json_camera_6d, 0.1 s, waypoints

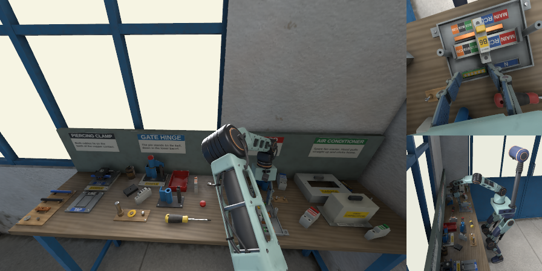R 277 314 711, -2 97 24, -100 -2 3, 69. Base. Camera 1505, 0 -89 -46
{"arm": {"position": [0.277, 0.314, 0.711], "rotation": [-0.037, 0.239, -0.970, -0.999, -0.025, 0.032], "gripper": 0.069}, "base": [0.000, 0.000, 0.000]}

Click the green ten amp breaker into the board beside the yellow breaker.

{"arm": {"position": [0.279, 0.250, 0.677], "rotation": [0.051, 0.245, -0.968, -0.999, 0.000, -0.053], "gripper": 0.069}, "base": [0.000, 0.000, 0.000]}
